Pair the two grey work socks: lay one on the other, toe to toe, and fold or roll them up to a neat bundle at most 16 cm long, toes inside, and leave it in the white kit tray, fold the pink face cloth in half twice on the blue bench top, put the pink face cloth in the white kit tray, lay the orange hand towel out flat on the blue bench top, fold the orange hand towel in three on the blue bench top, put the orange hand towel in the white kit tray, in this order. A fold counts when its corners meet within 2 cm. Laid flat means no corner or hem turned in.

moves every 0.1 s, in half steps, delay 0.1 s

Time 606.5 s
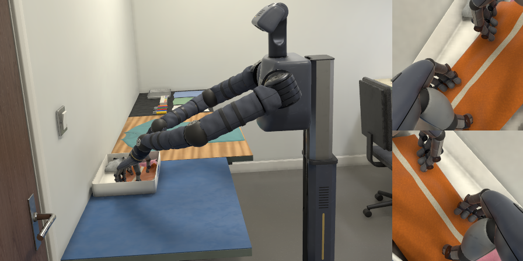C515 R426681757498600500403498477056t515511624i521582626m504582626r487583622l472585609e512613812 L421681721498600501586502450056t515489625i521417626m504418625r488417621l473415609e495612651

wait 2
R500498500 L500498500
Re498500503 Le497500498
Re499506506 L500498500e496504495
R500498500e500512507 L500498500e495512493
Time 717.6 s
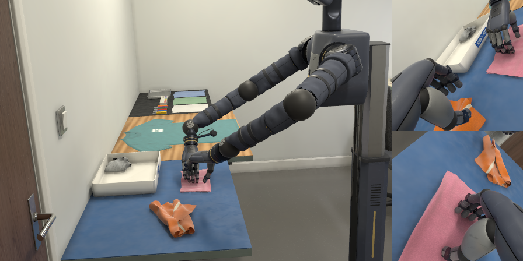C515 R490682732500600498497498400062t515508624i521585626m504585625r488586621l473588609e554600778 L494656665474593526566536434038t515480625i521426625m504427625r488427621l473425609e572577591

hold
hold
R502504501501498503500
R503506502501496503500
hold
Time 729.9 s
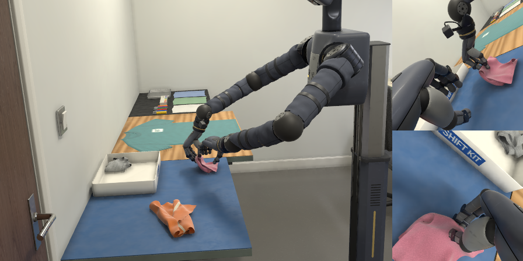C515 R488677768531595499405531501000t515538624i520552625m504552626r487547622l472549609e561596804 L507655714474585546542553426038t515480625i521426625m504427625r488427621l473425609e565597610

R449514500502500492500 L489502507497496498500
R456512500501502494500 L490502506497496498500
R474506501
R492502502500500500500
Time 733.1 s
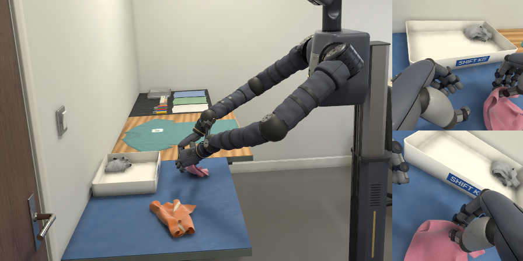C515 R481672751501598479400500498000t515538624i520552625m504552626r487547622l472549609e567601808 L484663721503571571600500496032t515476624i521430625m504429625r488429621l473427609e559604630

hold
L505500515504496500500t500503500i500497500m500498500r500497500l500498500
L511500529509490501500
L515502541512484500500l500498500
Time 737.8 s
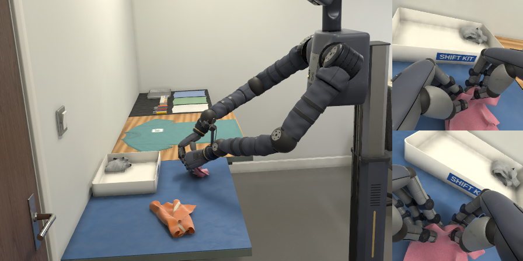C515 R482671751501598479400500498000t515538623i522552625m504551626r487547622l472549609e567600809 L487668741492562578599500511000t515465626i520449626m504450627r488453622l473451609e571621650

R507460504497496501500e501476522 L500466500500502500500e488488481
R505456503497496501500 L498462499e484484479
R505456503 L497460498500502500500
R504454500498498499500 L497460498
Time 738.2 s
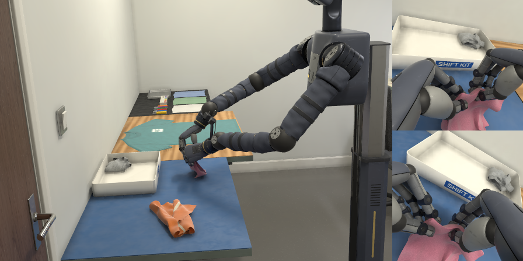C515 R483661752501597478400499495000t515538623i522552625m504551626r487547622l472549609e568595815 L487660740492562578600500510000t515465626i520449626m504450627r488453622l473451609e568619646

R503452502498498499500 L497458498500502500500
R502454501498498499500 L497458498
R503460502498498499500 L497464498500502500500
R502476501 L497478498
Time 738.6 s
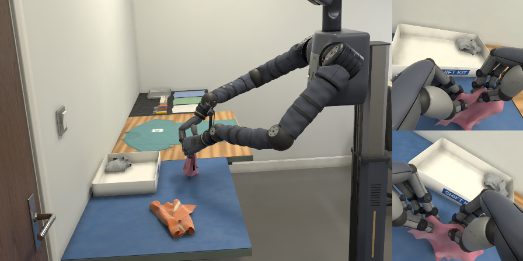C515 R484651752501597476400500493000t515538623i522552625m504551626r487547622l472549609e568591818 L486651740493562578600500509000t515465626i520449626m504450627r488453622l473451609e566616643

hold
hold
hold
hold
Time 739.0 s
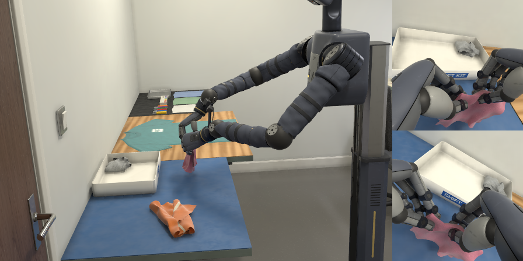C515 R484649752502597476400500493000t515538623i522552625m504551626r487547622l472549609e568590818 L486649740493562578600500508000t515465626i520449626m504450627r488453622l473451609e565616643

hold
Rt501513496i498491497
Rt501510497i498493498m501496498
Rt501507498i499494498m500497498
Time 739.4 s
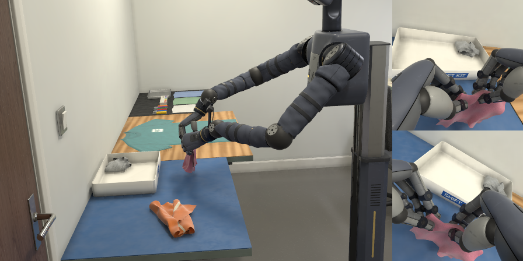C515 R484649752502597476400500493000t515538624i521552626m504551626r487547622l472549609e568590818 L486649740493562578600500508000t515465626i520449626m504450627r488453622l473451609e565616643

Rt501506498m500497499
Rt500505499i500495498
Rt500504499
Rt500504499i499496499m501498499
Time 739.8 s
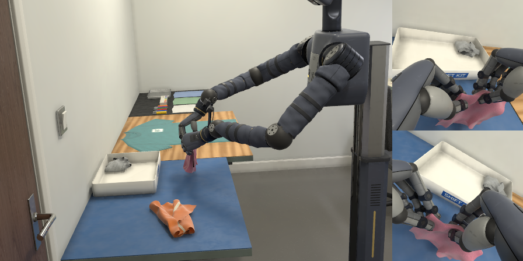C515 R484649752502597476400500493000t515537624i521552626m504551626r487547622l472549609e568590818 L486649740493562578600500508000t515465626i520449626m504450627r488453622l473451609e565616643

Rt500503499
hold
R501500503497500501500
R499500509496500500500
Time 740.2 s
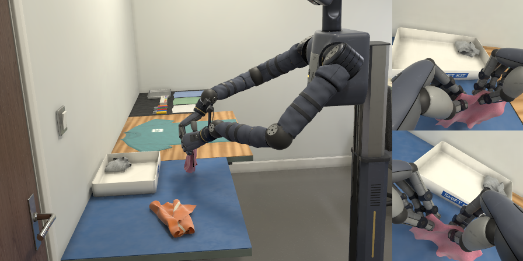C515 R484649752501597476400500493000t515536624i521552626m504550625r487547622l472549609e569590818 L486649740493562578600500508000t515465626i520449626m504450627r488453622l473451609e565616643

R499500513494500499500
R499500513493500500500
R499500513493500500500t500503499
R498500515494500499500
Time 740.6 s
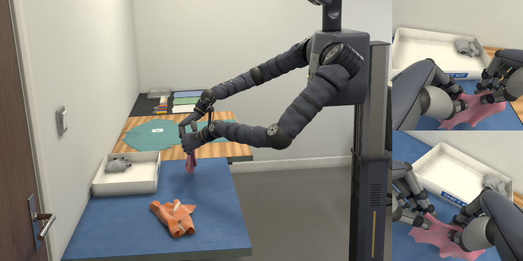C515 R484649754502596471400499493000t515536624i521552626m504550625r487547622l472549609e570590820 L486649740494562579600500508000t515465626i520449626m504450627r488453622l473451609e565616643

R500502516494500499500
R500502516493500500500i500497499
R499502513494500499500
R499500509
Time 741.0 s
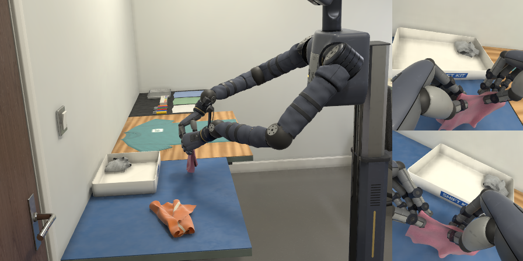C515 R484650757502594466400500493000t517535625i521552626m505550625r487547622l472549609e572590821 L486649740494561579600500508000t515465626i520449626m504450627r488453621l473451609e565616643

R500500504500500500500
hold
R501500503
L500500496
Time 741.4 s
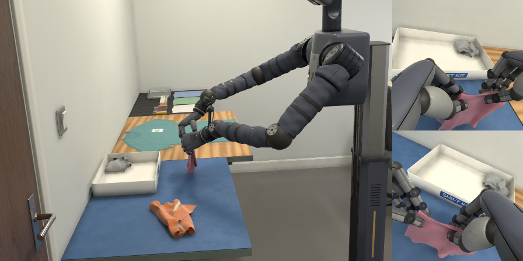C515 R484650757502594465400500492001t517535625i521552626m504550625r487547622l472549609e572590821 L486649740494561579600500508000t515465626i520449626m504450627r488453621l473451609e565616643

hold
hold
hold
hold
hold
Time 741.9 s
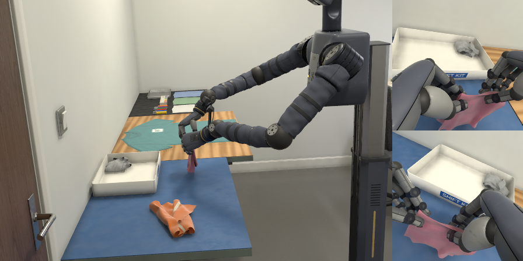C515 R484650757502594465400500492001t517535625i521552626m504550625r487547622l472549609e572590821 L486649740494561579600500508000t515465626i520449626m504450627r488453621l473451609e565616643

hold
R500500507500500500500
R498500511496500500500
R500500512494500499500t498503499
R500500512494500499500
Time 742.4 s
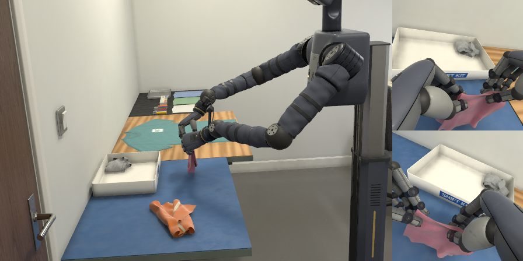C515 R484650758503593463400500492000t516536624i521552626m504550625r487547622l472549609e572590822 L486649740493562579600500508000t515465626i520449626m504450627r488453621l473451609e565616643

R499500513496500500500
R499500513494500499500
R500500512493500500500
R499500513493500500500
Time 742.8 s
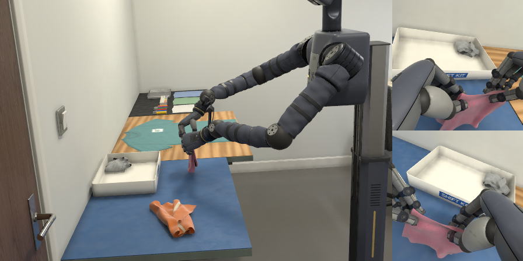C515 R484650760503591459400500492001t516535625i521552626m505550625r487547622l472549609e574590823 L486649740494561579600500508000t515465626i520449626m504450627r488453621l473451609e565616643

R500502512
hold
hold
hold
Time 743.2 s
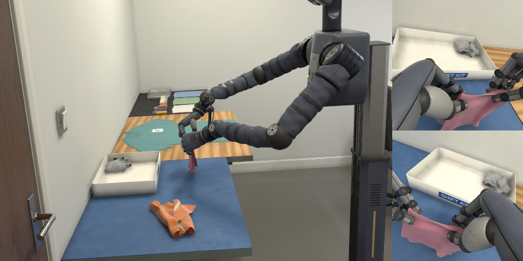C515 R483650761503590457400500492001t516535625i521552626m505550625r487547622l472549609e574590824 L486649740493562579600500508000t515465626i520449626m504450627r488453621l473451609e565616643

hold
hold
hold
R499498506498500499500
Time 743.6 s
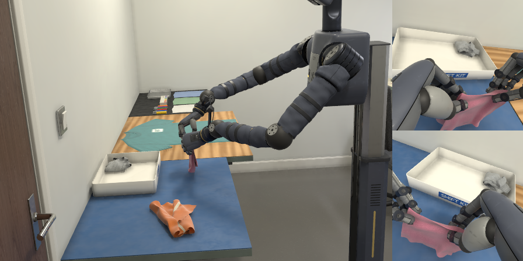C515 R483650761503590457400500492001t516535625i521552626m505550625r487547622l472549609e574590824 L486649740493562579600500508000t515465626i520449626m504450627r488453621l473451609e565616643

R498498511496500500500
R500498512494500499500e505494507
R501500514494500499500e505494507
R500498516494502499500
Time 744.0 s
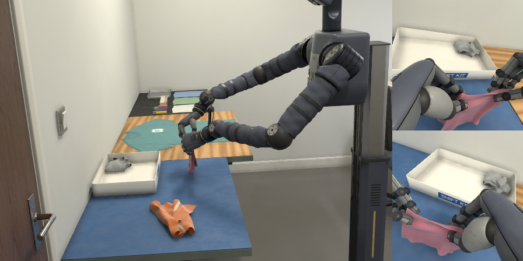C515 R483649763504588453400500492001t516535625i521552626m505550625r487547622l472549609e575589825 L486649740494562579600500508000t515465626i520449626m504450627r488453621l473451609e565616643

R501498514494502499500
R501500510496500500500
R500500504
hold
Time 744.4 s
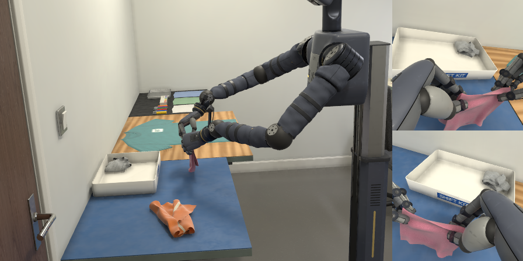C515 R483649765504586450400500493002t516534625i521552626m504550625r487547622l472549609e576590825 L486649740493562579600500508000t515465626i520449626m504450627r488453621l473451609e565616643

hold
hold
hold
hold
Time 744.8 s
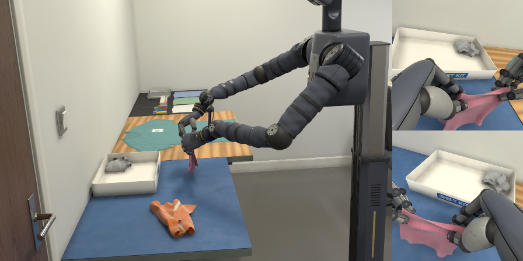C515 R483649765504586450400500493002t516534625i521552626m504550625r487547622l472549609e576590825 L486649740493562579600500508000t515465626i520449626m504450627r488453621l473451609e565616643

Rt499506499i500496499
Rt500511497i499493498m500498499
Rt500517494i499490496m500496498
Rt501520493i499488496m500495498
hold
